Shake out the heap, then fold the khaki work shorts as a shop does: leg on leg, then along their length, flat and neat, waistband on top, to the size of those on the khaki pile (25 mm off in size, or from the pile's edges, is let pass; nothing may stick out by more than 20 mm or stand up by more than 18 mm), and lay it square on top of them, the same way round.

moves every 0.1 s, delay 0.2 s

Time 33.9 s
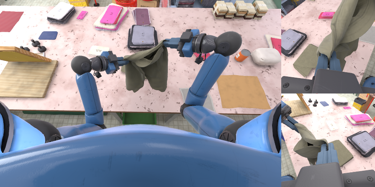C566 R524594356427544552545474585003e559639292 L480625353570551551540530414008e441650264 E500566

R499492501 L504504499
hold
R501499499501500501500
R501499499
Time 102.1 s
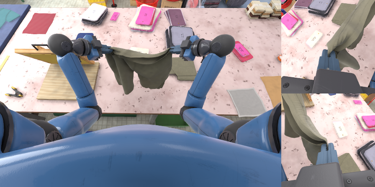C566 R537615362446564555537459583003e557642285 L457614364554565554534542416004e433642287 E500566

B500537499
B500525499
B500512499
hold
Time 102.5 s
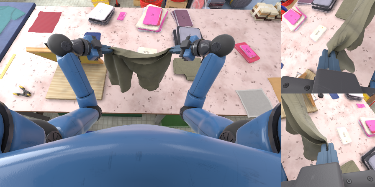C566 R537614362447565555536458583003e560642285 L458615364555564554534542416004e436642287 E500566

hold
hold
hold
hold
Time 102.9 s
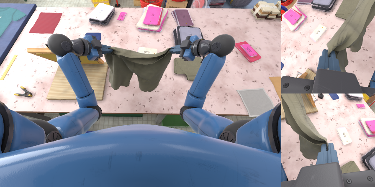C566 R536615362447564555537459583003e557642285 L457614364554565554534542416004e433642287 E500566

hold
hold
hold
hold
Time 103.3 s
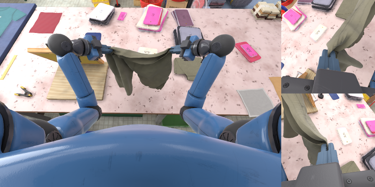C566 R537614362447564555536458583003e559642285 L457615364554564554534542416004e435642287 E500566

hold
hold
hold
hold
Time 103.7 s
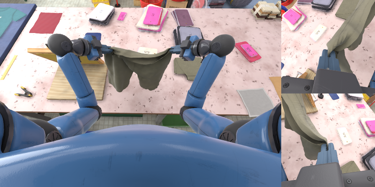C566 R537615362447564555536459583003e557642285 L457614364554564554534542416004e433642287 E500566

hold
R501496502501501501500 L500496502502499499500
R502492505503502502500 L500492504503497498500
R503488507505504503500 L499487507505495497500
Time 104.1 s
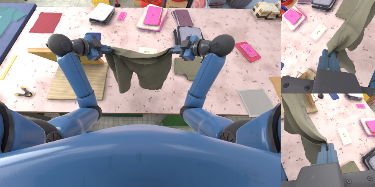C566 R537614363447564556537458583003e558642285 L457614364554563555534543416004e434642287 E500566

R503484510507506503500 L498483510506494496500
R503482511507506503500 L497482510507494496500
R503483511507506504500 L497483510507494496500
R503486509506505503500 L498487508506495497500
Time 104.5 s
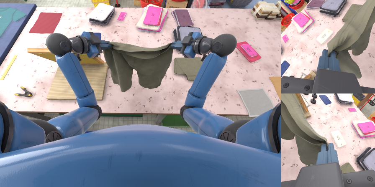C566 R538608367449556565545453576003e558642286 L456608368553556564544547423004e434642288 E500566

R502490505504503502500 L499490505504496498500
R501494502502502502500 L500494502
R500498500501501501500
hold
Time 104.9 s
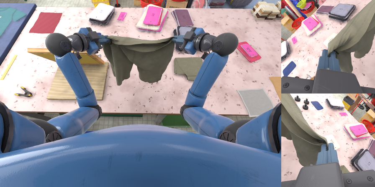C566 R539603370450550571551451570003e558642287 L456603371550550570549550429004e434642288 E500566

hold
hold
hold
R500499500
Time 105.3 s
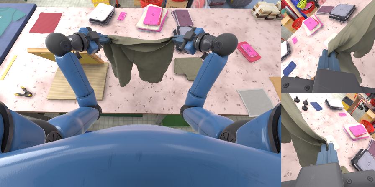C566 R539604370450550571551450570003e558642286 L456603371550550570549550429004e434642288 E500566

L499499499
hold
hold
hold
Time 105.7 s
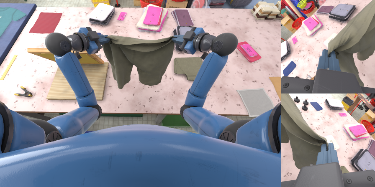C566 R539603370450550571551450570003e558642287 L456603371550550570549550429004e434642288 E500566

hold
hold
hold
R500472524 L500472524
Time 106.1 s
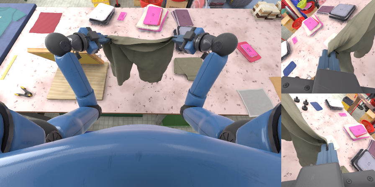C566 R539603370450550571551450570003e558642287 L456603371550550570549550429004e434642288 E500566

R500444548 L500445548
R500443551 L500443552
R500470531 L499470531
R500499501 L499499501
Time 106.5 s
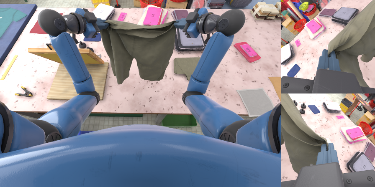C566 R539588384450550571550450571003e560632303 L456588384551550570549550429004e432632304 E500566

R500531468 L500531468
R500553446 L500553446
R500560441 L500560441
R500541461 L500540461
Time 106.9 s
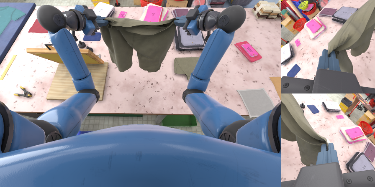C567 R539594379451550571551450570003e560631302 L456594380550551570549550428004e432631303 E500566

R500514489 L500514489
R500481523 L500481523
R500453548 L500453548
R501438557 L500438557
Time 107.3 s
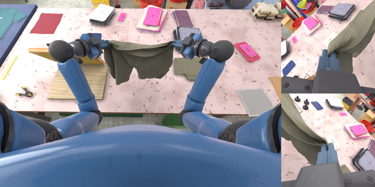C566 R538604371450549572551450570003e558642288 L456604372550550571549550429004e434642289 E500566

R501446545 L500446544
R500471518 L500470518
R500503487 L499503488
R500536460 L499536460
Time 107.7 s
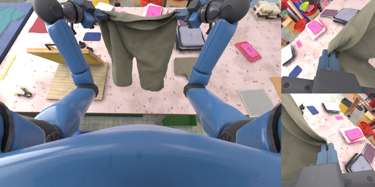C567 R539584387450551570550451571003e561626306 L456584387551551570549549428004e432626307 E500566

R500557447 L500557446
R500560448 L500559448501500499500
R500537469 L500537469
R500508495 L500508495
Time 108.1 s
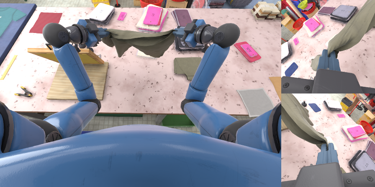C566 R539605370451549572551450570003e558643285 L456605371550550571550550429004e434643287 E500566

R500474526 L500474526
R500448549 L500448549
R501436557 L500436557
R500451540 L500451540
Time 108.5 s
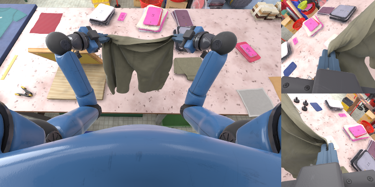C566 R539596378450550571551450570003e560636297 L456596379551550570549550429004e433636298 E500566

R500477513 L500477513
R500513484 L500513484
R500548461 L500548461
R500559456 L500558456
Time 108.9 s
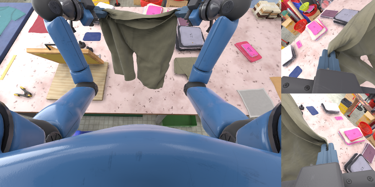C566 R539587385450551571551451571003e561628305 L456587386551550570549549428004e432628307 E500566

R500534474 L500534474
R500510494 L499510494
hold
L500502505
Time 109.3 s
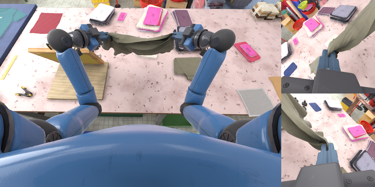C566 R539603375451549572551450570003e558640291 L456603376551549571550550429004e434641292 E500566

hold
hold
hold
hold
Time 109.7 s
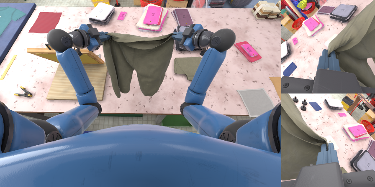C566 R538604375450550571551450571003e558640289 L456604375551550570549550429004e434640290 E500566

hold
hold
R500501503 L500501503
R500501502 L500500503
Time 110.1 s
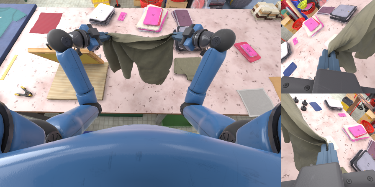C566 R539603375450550571551450570003e558640290 L456603376551550570549550429004e434640291 E500566

L500499500
hold
hold
hold
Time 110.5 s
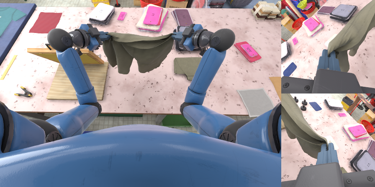C566 R538604375450550571551450570003e558640289 L456604376551550570549550429004e434640291 E500566

hold
hold
hold
R501499500
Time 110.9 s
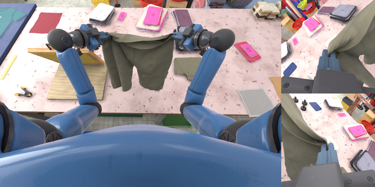C566 R539604375450550571551450570003e558640289 L456604376551550570549550429004e434640291 E500566

hold
hold
hold
hold
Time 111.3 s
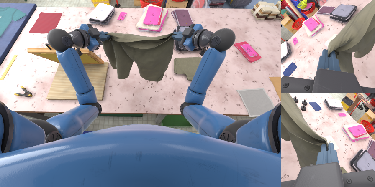C566 R539604376450550571551450570003e558640290 L456604376551550570549550429004e434640291 E500566

hold
hold
R500499499
hold
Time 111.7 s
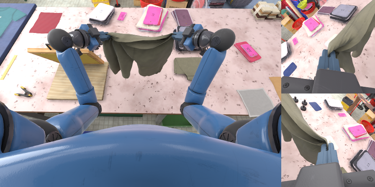C566 R539604376450550571551450570003e558640289 L456604376551550570549550429004e434640291 E500566

hold
hold
hold
hold
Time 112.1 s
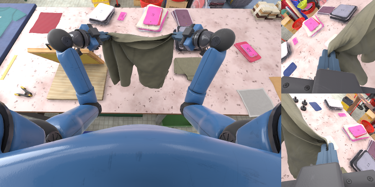C566 R539604376450550571551450570003e558640290 L456604376551550570549550429004e434640291 E500566

hold
hold
hold
hold
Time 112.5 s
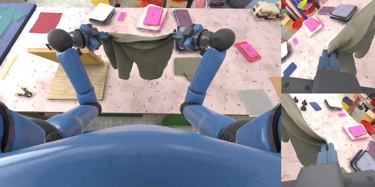C566 R539604376450550571551450570003e558640289 L456604376551550570549550429004e434640291 E500566

hold
hold
hold
hold
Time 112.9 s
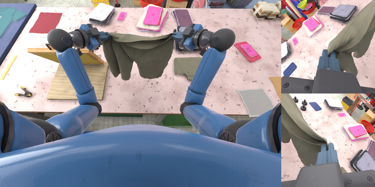C566 R539604376450550571551450570003e558640289 L456604376551550570549550429004e434640291 E500566

hold
hold
hold
hold
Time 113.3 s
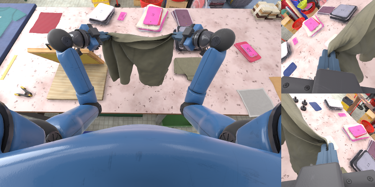C566 R539604376450550571551450570003e558640289 L456604376551550570549550429004e434640291 E500566

hold
hold
hold
R500499506501501500500 L500499506501499500500
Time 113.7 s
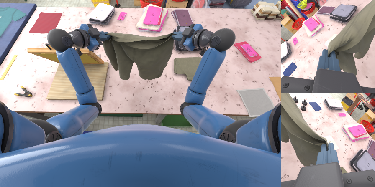C566 R539604376450550571551450570003e558640289 L456604376551550570549550429004e434640291 E500566

R500499514502502500500 L499499514502498500500
R501500523503502500500 L499500523503498500500
R501501531503503500500 L499501531503497500500
R501501538503504500500 L499501538503496500500
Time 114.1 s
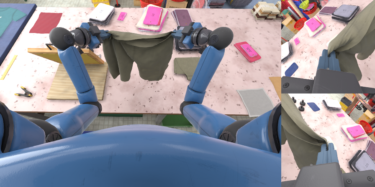C566 R539604382452548573552449568003e558639292 L456604383549548572551552431004e434639293 E500566

R502501541504505500500 L499501542504496500500
R501502542505505500500 L499502542505496500500
R501503542505505500500 L499503541505496500500
R501503541505504500500 L499503540504496500500
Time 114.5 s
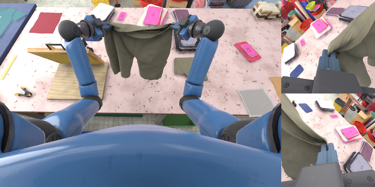C566 R539605399456545578556445562003e557635298 L455605400545544577554555437004e435635299 E500566

R501504541504504500500 L499504541504496500500
R501507544503504500500 L499506545504496499500
R501509547503503500500 L499509548503497499500
R500513547503502500500 L499513546502498500500
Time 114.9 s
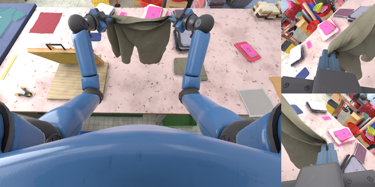C566 R540607419461541582559442557003e556630306 L455607420541540582558558443004e437630307 E500566

R500516542502502500500 L500516541502498500500
R501519528 L500519528
R501522511501501499500 L499521511501499501500
R501527493499499498500 L499527494499501502500
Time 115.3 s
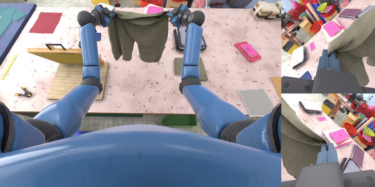C566 R540615436462539584560441554003e555622313 L456615437540539583559559445004e437623314 E500566

R501533480497497498500 L500533480497503502500
R501536473497496498500 L500537472497504503500
R500537470497496497500 L500537470497504503500
R500536470496497497500 L499536471496503502500
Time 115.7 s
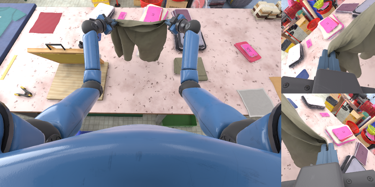C566 R540627432461542582557441558003e555626310 L456628433541542581555559441004e437626311 E500566

R500533471496497498500 L499532471496503502500
R500530471496496498500 L500530470496504502500
R499529469496496498500 L501529469496504502500
R500528467496497497500 L500528467496503503500
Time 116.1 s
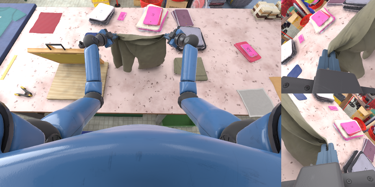C566 R540645417458549576550443565003e555637296 L455645418544549575549557434004e437637297 E500566

R500528466496497497500 L500527466496503503500
R500527466496496498500 L500527466496504502500
R500527465495496498500 L500527465495504502500
R500527465495496498500 L500527465495503502500
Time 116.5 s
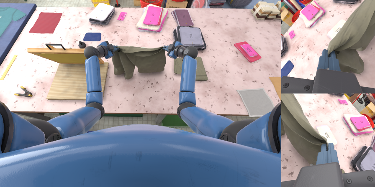C566 R540657403456555571545445571003e554643284 L455657404545555570543555428004e437643285 E500566

R500527466496496498500 L500527466496503502500
R500527466496497497500 L500527466496504502500
R500528466496497497500 L500527466496504502500
R500528466495496498500 L500528466496503503500
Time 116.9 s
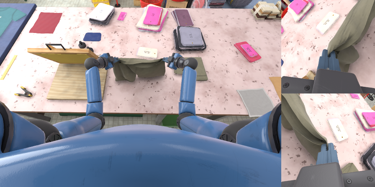C566 R539670388455562565539449576003e553648272 L455670388547562563538551423004e438648273 E500566

R500528467495496498500 L500529467495503503500
R500528467495497497500 L500528467495503502500
R500529467495497497500 L500528467495503502500
R500529467495497498500 L500528467495504502500
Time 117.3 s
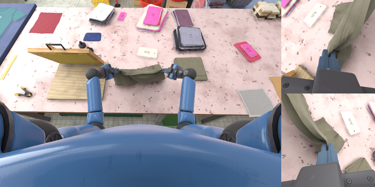C566 R539682373454568558533453582003e552650261 L455683374547568557532547418004e439650261 E500566

R500528467495496498500 L500528468495504503500
R500528467495496497500 L500529467495503503500
R500528467494497497500 L500528467495503502500
R500528467494497497500 L499528467495503502500
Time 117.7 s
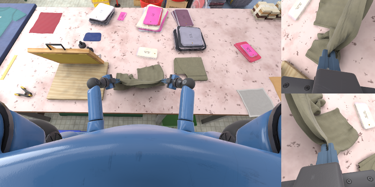C566 R539695358454573550527458587003e550651251 L455695359547573549526542413004e441651251 E500566

R500528467495496497500 L499528467495503503500
R500529467495496497500 L500528467494504503500
R500529467494497497500 L500528467493504503500
R500528467493497497500 L500529466493503504500
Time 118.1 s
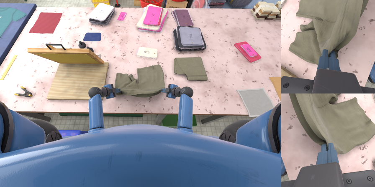C566 R539707345455578542522464591003e548651244 L454707346546578542521537409004e442651244 E500566

R500528467493497496500 L500529467494503504500
R500529466493496496500 L500528467494503504500
R500528467493496496500 L500527467493503504500
R500525470494497497500 L500525470494503503500
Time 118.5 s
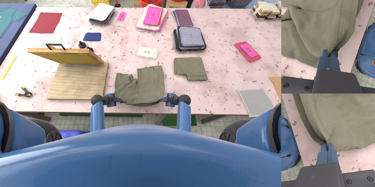C566 R539721329457585531515473595003e547650235 L454721329543585530513527405004e444650236 E500566

R500521474495498497500 L500522474495503503500
R501516481496498498500 L500516481496502502500
R500511487497498498500 L500511486497501501500
R500506493 L500505493498501501500
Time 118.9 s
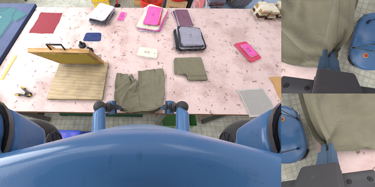C566 R538730318460589523511479597003e546650232 L454730319541589523509521403004e444650233 E500566

L500501498
hold
hold
hold
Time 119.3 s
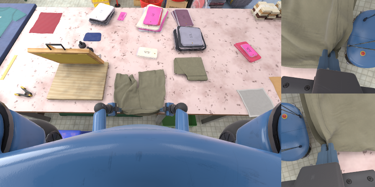C566 R539732316461589521509481598003e546649231 L454732316540589520507519402004e445649232 E500566

hold
R500498498 L500499499
L500499498
hold
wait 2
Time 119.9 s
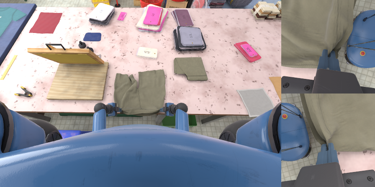C566 R539732315461589521509481598003e545649230 L454732316540589520507519402004e445649231 E500566

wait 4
R500502497499500500500 L500500499
R500504494498500500500 L500502499499501501500
R500505491497500499500 L501504498497502502500
R500507488496499499500 L501505497496503503500
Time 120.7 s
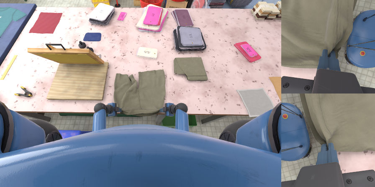C566 R538733314461590520509482598003e545649230 L454733316539590519507518402004e445649232 E500566

R500510486494499499500 L501507496496504504500
R501511485494500498500 L501509496496504504500
R501511485494500498500 L501511497496504504500
R500511484494501498500 L501511497497504503500
